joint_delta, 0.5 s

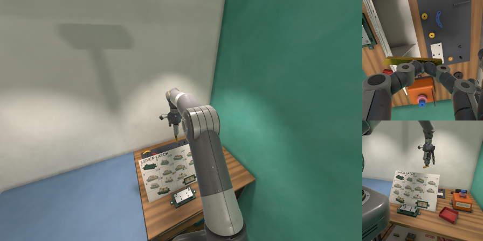R joints -9 37 -3 68 -24 89 -21, 711 81 347, 0 -1 -100, 100 2 0, 1, tips 0 -13 176, 30 97 176, 0 11 178, -30 95 177. Torso joints 820. Base. Camera 28 143 909, 82 -13 -56, -15 -99 0

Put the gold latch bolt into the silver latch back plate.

R597300558805513372152499t500510496i500501500m500486494r500500500 B500500500
